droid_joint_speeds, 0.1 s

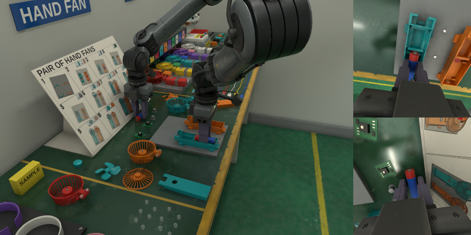R joints 18 7 -50 51 -31 -54 -16, 368 -72 18, 0 0 -100, 100 -2 0, 25. L joints -19 15 -60 86 21 -62 41, 91 40 44, 0 0 -100, -1 -100 0, 17. Torso joints 717. Base. Camera -68 736 524, 29 -81 -50, -94 -33 -2

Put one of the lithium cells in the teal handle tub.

[0.00, 0.00, 0.01, 0.00, -0.01, -0.01, 0.00, 0.87, 0.00, 0.00, 0.01, 0.00, -0.01, 0.00, 0.00, 0.66, 0.000, 0.000, 0.000, 0.00]
